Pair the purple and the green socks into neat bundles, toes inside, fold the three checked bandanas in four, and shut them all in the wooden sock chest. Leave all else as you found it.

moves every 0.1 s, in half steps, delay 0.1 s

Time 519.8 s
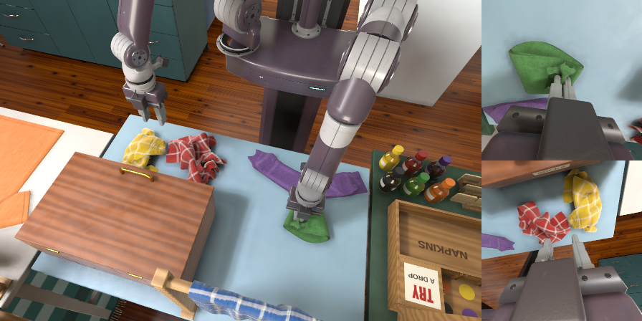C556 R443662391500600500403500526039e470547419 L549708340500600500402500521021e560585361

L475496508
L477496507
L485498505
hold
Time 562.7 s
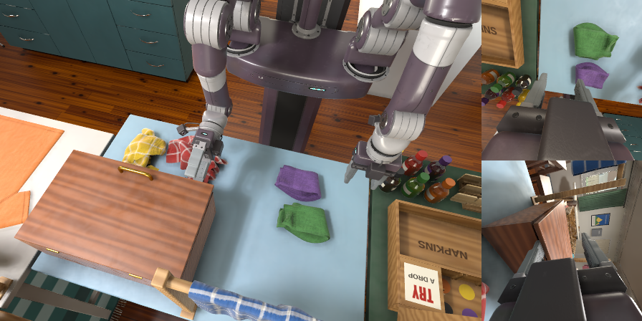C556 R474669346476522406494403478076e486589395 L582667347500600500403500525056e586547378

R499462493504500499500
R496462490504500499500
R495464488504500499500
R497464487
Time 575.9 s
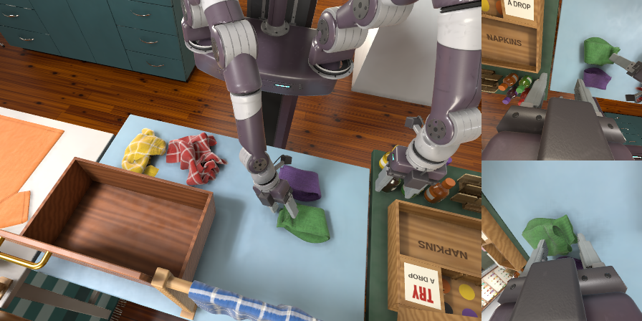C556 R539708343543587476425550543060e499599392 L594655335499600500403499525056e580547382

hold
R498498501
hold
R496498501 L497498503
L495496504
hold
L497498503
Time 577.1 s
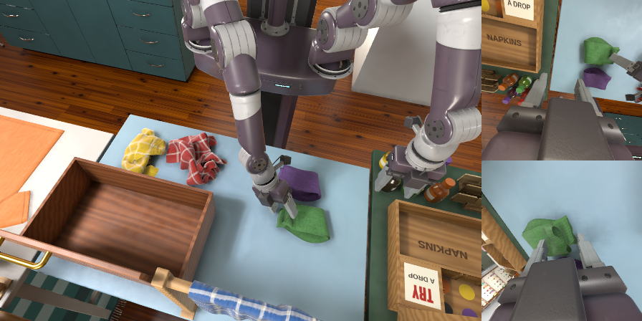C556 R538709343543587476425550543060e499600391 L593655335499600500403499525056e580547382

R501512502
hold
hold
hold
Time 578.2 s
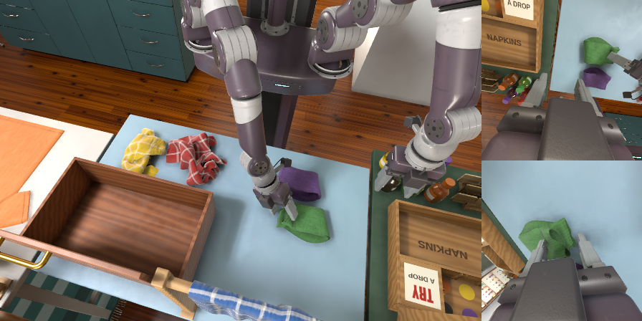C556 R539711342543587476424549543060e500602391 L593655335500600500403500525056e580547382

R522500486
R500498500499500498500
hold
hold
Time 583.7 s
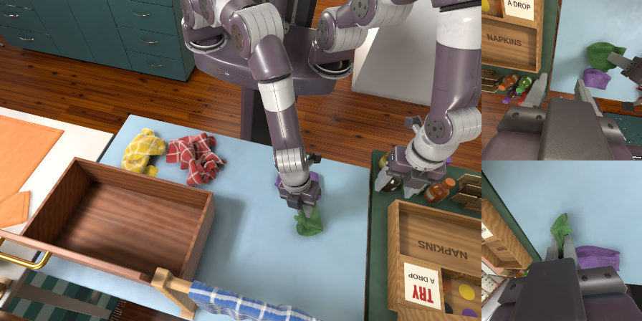C556 R551693337531594485416534542012e510586386 L593655335499600500403500525056e580547382

hold
R500496503
hold
hold
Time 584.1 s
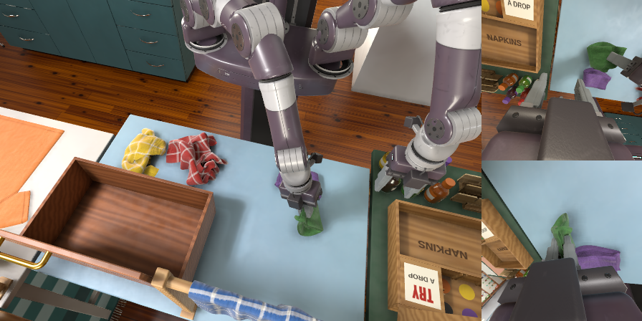C556 R551692336531594485416534542012e511586386 L593655335499600500403499525056e580547382

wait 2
R497488503501500502500
R497474503
R497452503501500504500
R497436503504500507500
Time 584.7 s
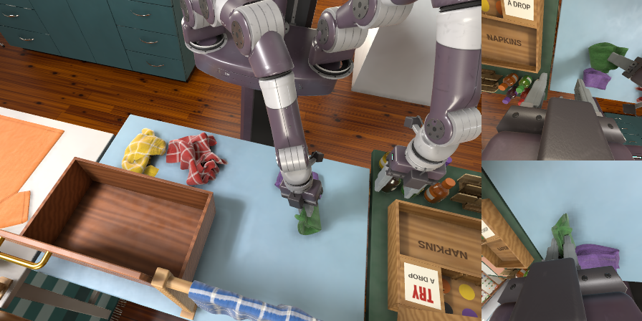C556 R551689337530594485416533543012e510582387 L593655335499600500403499525056e580547382

R495428504505500509500
R495428504504500510500
R493436504502500509500
R487440501501500507500
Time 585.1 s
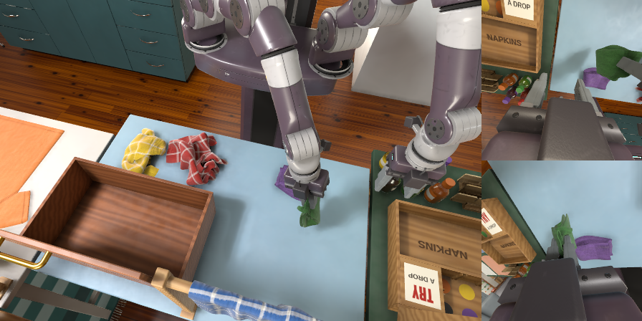C556 R551674337524596487414527543012e510574391 L593655335499600500403499525056e580547382

R475444498498500507500
R460446497495500507500
R447448493494500505500
R435450493497500505500
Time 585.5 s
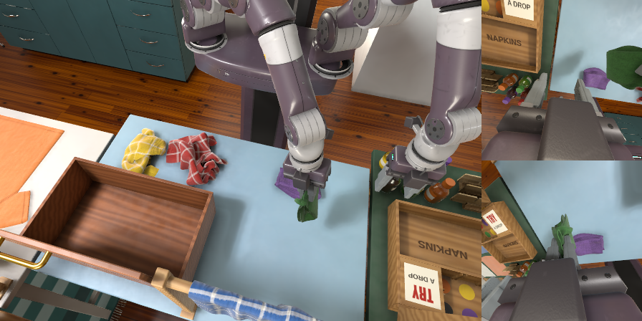C556 R545663336520597485413525542012e505565394 L593655335499600500403499525056e580547382

R426454491497500505500
R420458490495500507500
R416464491495500507500
R416470491495500507500
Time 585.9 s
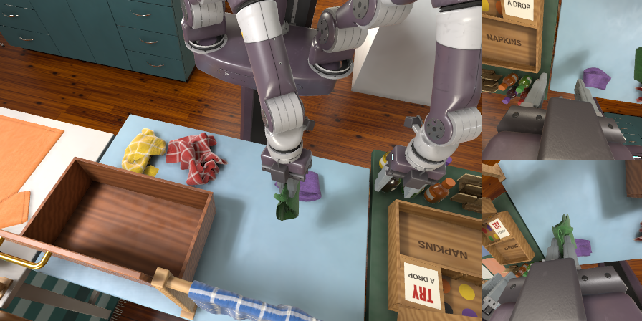C556 R529654333517597482412523541012e496558397 L593655335499600500403499525056e580547382

R419476489495500507500
R421482489495500507500
R426490491497500505500
R428492491497500505500
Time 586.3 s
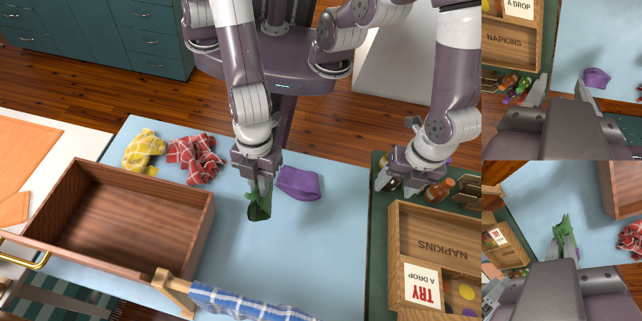C556 R512650330513597479411521541012e489555398 L593655335499600500403499525056e580547382

R428492491497500505500
R427492489497500505500
R424494489497500505500
R424494489
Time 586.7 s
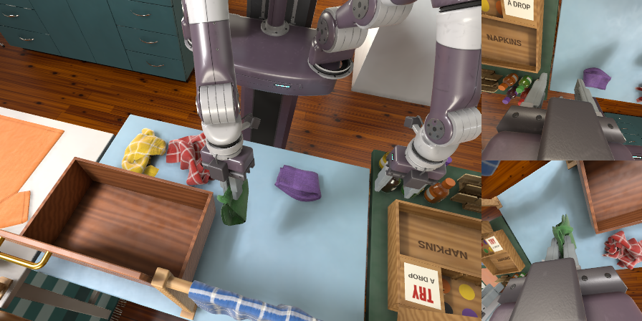C556 R497648327510597477410519540012e482554398 L593655335499600500403499525056e580547382

R424494489498500504500
R421496489497498505500
R421496489497498505500
R424496492497500505500
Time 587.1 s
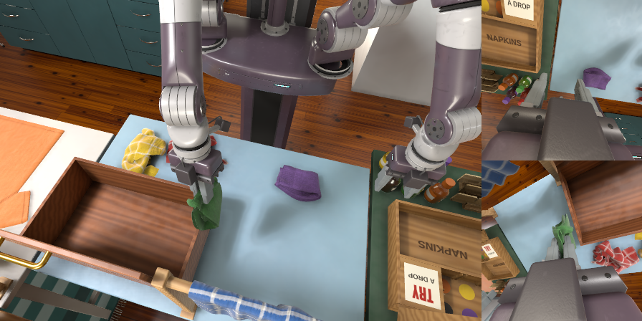C556 R481648323508597475409517539012e475555397 L593655335499600500403499525056e580547382

R424496492497500505500
R424496495497500505500
R425498496497500505500
R425498496
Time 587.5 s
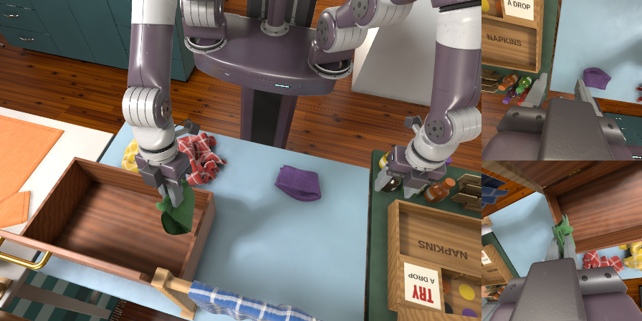C556 R467647321505596473409515538012e470555396 L593655335499600500403499525056e580547382

R424500497500500503500
R421504500
R418508503
R417510506
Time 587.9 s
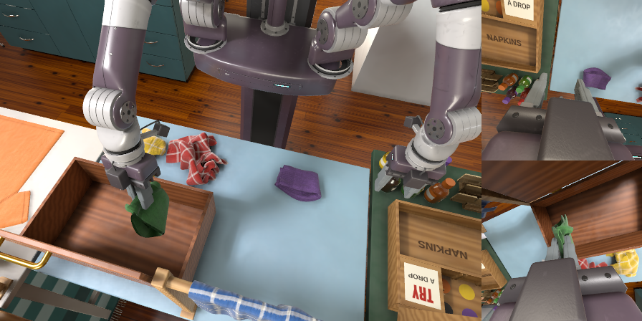C556 R449648320504596473409514538012e460559395 L593655335499600500403499525056e580547382

R417516506501500502500
R420518506
R426522503
R435524504500500500500
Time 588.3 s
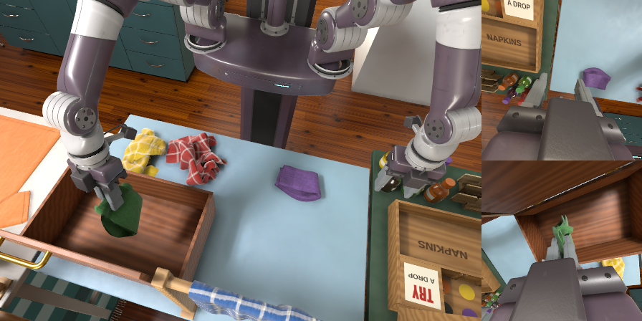C556 R434651320503596474409514538012e453563393 L593655335499600500403500525056e580547382

R444526506
R454530505
R464538505
R469546503
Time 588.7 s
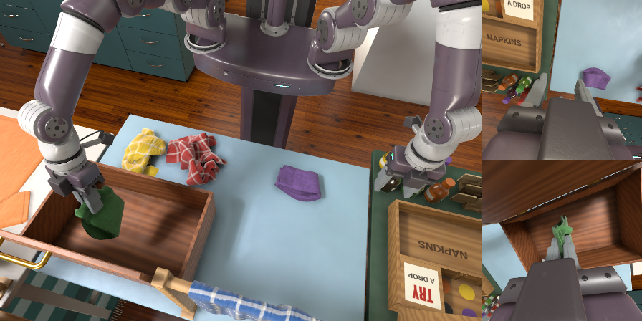C556 R421658320504596474409514538012e444572391 L593655335499600500403500525056e580547382

R471558504
R476568503
R481572503
R487570503
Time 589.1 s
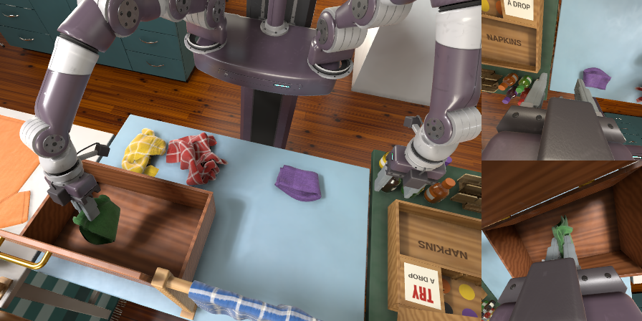C556 R415672320504597474409514538012e440582388 L593655335499600500403500525056e580547382

R494556502
R500536503
R500514503
hold
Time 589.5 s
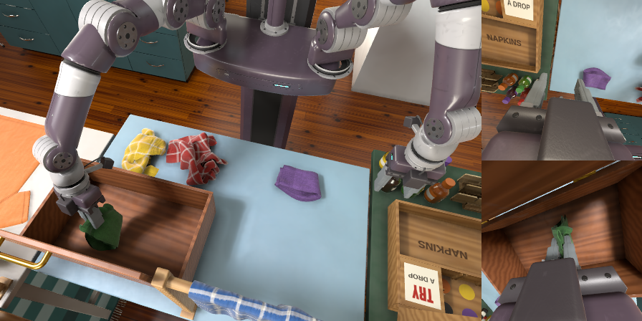C556 R414682321504597474409514538012e439587387 L593655335500600500403500525056e580547382

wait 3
R501498502
R503498503
hold
hold
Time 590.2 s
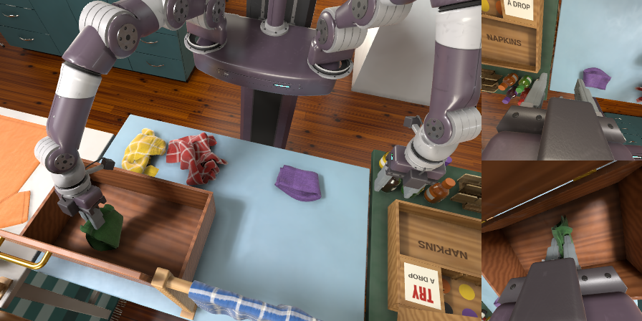C556 R414683321503596474409514538012e439587387 L593655335500600500403500525056e580547382

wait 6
R498502501
R494508502
R489516502
R483522502
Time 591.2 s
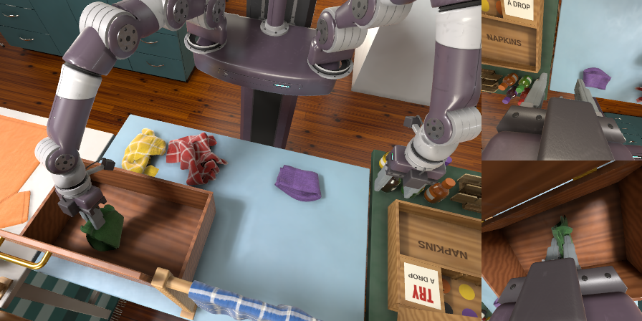C556 R413684321504597474409514538012e438589386 L593655335500600500403500525056e580547382

R477528504
R474530507500500503500
R473528508501502504500
R471526506502502506500
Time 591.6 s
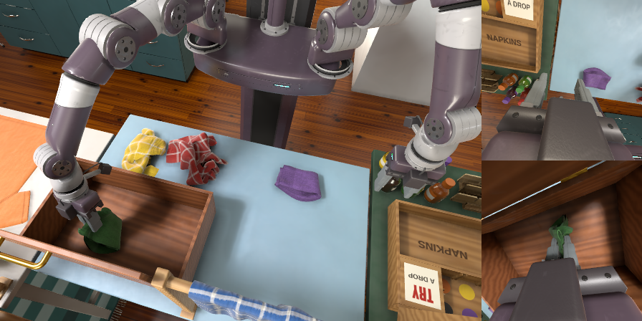C556 R409690321503597474409513538012e435595386 L593655335500600500403500525056e580547382

R470524505502502506500
R468524506502502509500
R470524508
R471526509501500504500
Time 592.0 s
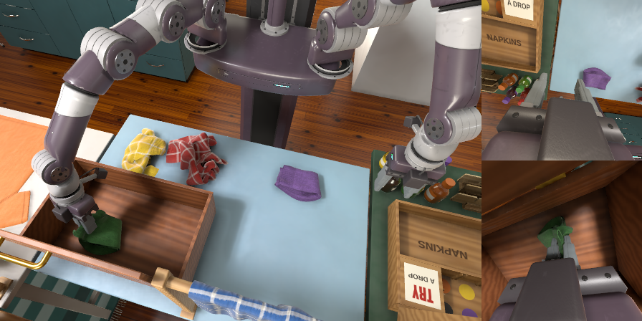C556 R402696322498597476409508540012e433603386 L593655335500600500403500525056e580547382

R473528508
R474526507
R474526507
R477524507
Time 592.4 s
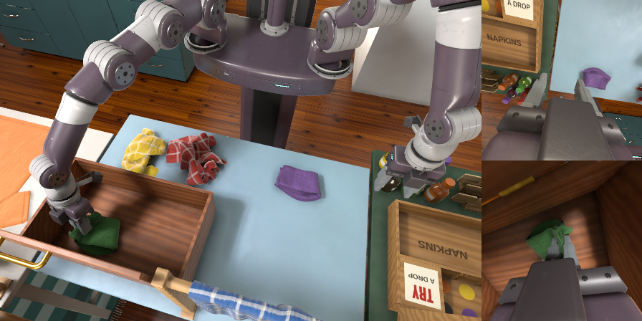C556 R396702323497597477408507540012e430613387 L593655335500600500403500525056e580547382

R484518506
R491510505
R497502503
hold
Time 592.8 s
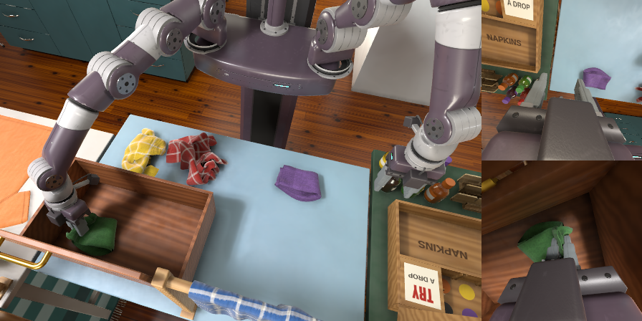C556 R392706324497597477409507540012e429618388 L593655335500600500403500525056e580547382

R501498502
hold
hold
hold
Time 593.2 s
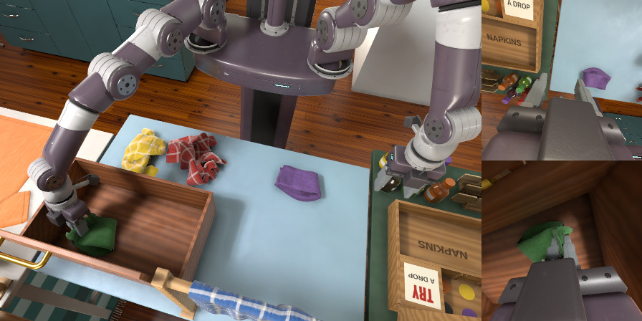C556 R392706323497597477409507540012e429619388 L593655335500600500403500525056e580547382

R495496504501502504538
R491492505504502507500
R490490506504502507500
R491490505504502507500
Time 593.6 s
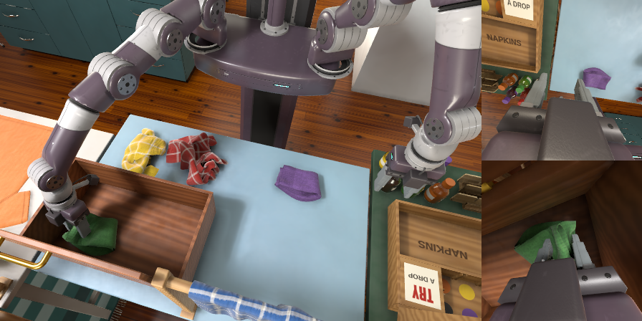C556 R391705324493597478409503541050e429618388 L593655335500600500403500525056e580547382

R494492505502502506500
hold
hold
hold
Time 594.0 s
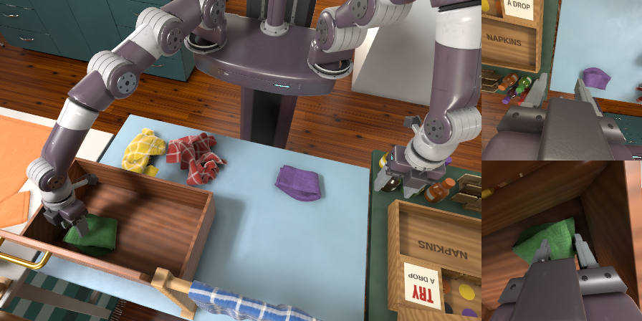C556 R390705324491597480409500542050e430617387 L593655335500600500403500525056e580547382

hold
hold
R503500503
hold
R503498503
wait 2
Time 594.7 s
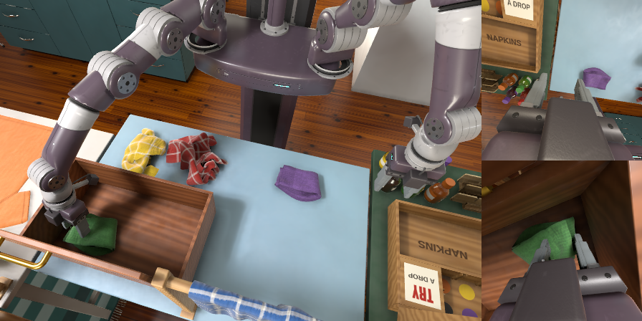C556 R390705324491597480409500542050e430616387 L593655335500600500403500525056e580547382

R501486504
R501470504
R501446507
R505430512
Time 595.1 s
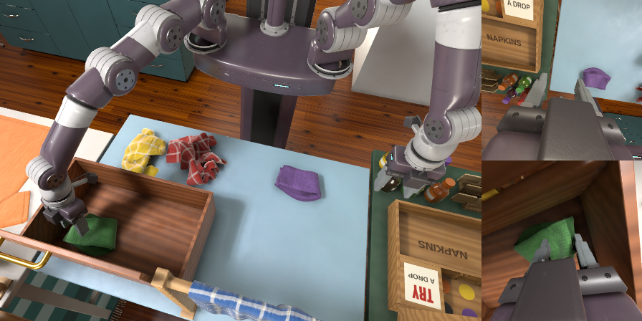C556 R390701324491597479409500542050e430610387 L593655335500600500403500525056e580547382

R509418516
R513422521500500497500
R509448516
hold
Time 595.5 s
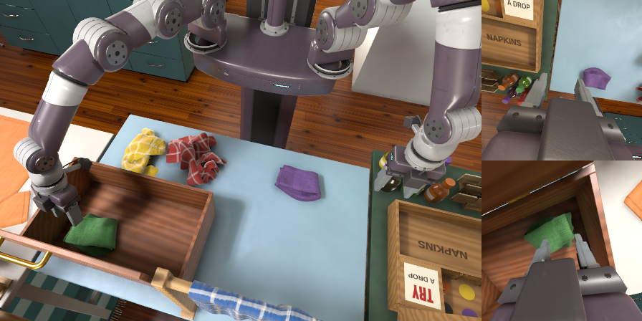C556 R392685327491597479409501542050e431593389 L593655335500600500403500525056e580547382

hold
hold
hold
R501496502
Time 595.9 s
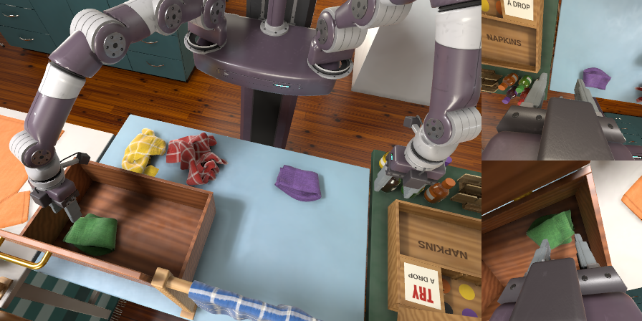C556 R392685328492597479409501542050e430594389 L593655335500600500403500525056e580547382

R511476509500500500510
R527444522500498497500
R544424533499498496500
R557424538500498494500
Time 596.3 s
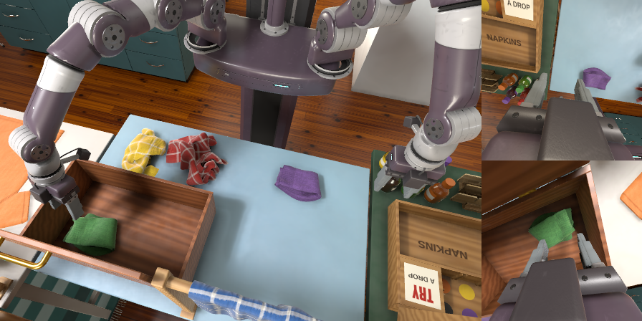C556 R395678330493598479409502541060e433582392 L593655335500600500403500525056e580547382

R563442538500500494500
R561468537501500492500
R564486534502500490500
R567496532502500490500e523460509 Le497502497
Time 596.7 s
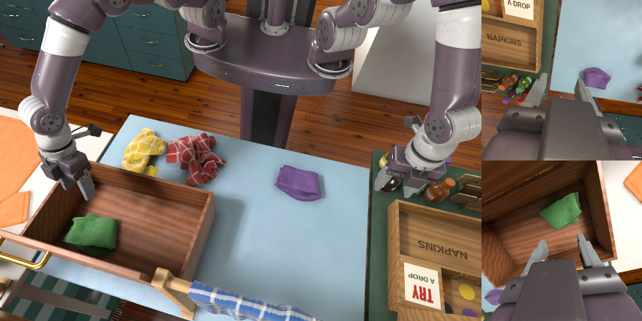C556 R407668338497598479409506541060e439568397 L593655335499600500403500525056e580547382

R573498532501500489500
R580500531501498489500
R584498530501498489500
R587498530502500490500
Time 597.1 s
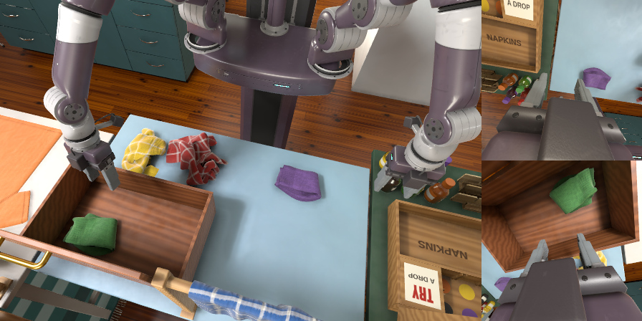C556 R420668344502598479409511541060e444562399 L593655335500600500403500525056e580547382

R589498529502500490500
R593500528501500489500
R595498526501500489500
R597498527501500489500
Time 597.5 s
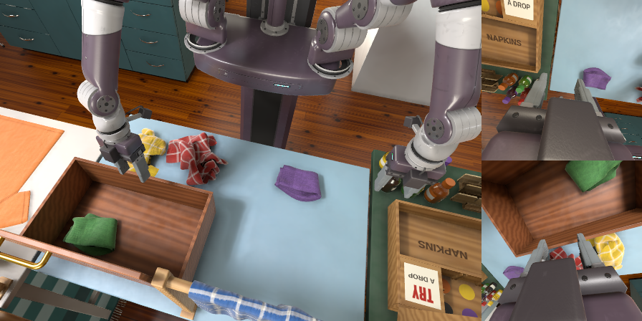C556 R439667350509598480410516541060e451556401 L593655335500600500403500525056e580547382

R599498525501500489500
R597498527501498489500
R597498527501500489500
R596498525501500489500
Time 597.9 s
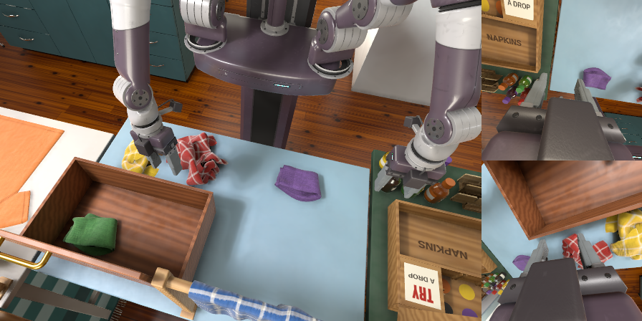C556 R462667356516597481412523541060e463552403 L593655335500600500403500525056e580547382

R593498525501500489500
R592498526501498489500
R587498527501500489500
R585500527498500489500
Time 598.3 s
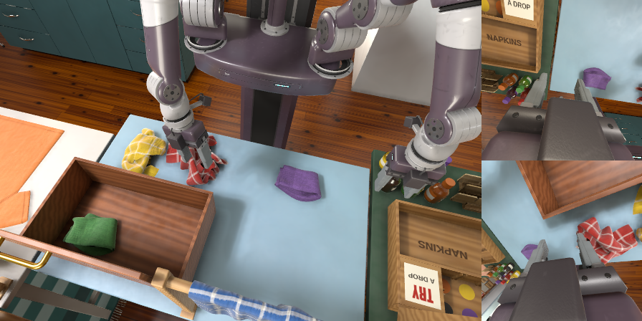C556 R481667361522596482413528541060e471550406 L593655335500600500403500525056e580547382

R586504526498500489500
R587512527498500489500
R591520532498500489500
R591528532497500487500
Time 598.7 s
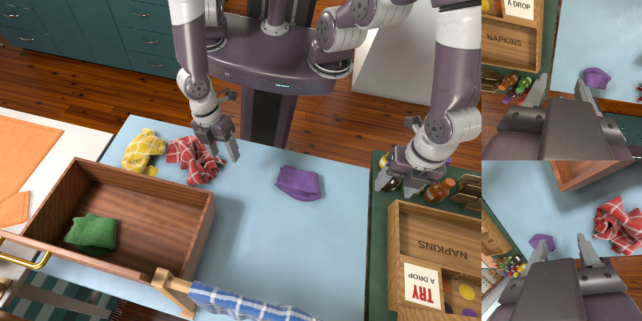C556 R499669367529594481416534541060e480553409 L593655335500600500403500525056e580547382

R590534533497500487500
R589542532498500489500
R584548530496500490500
R578552525496500490500
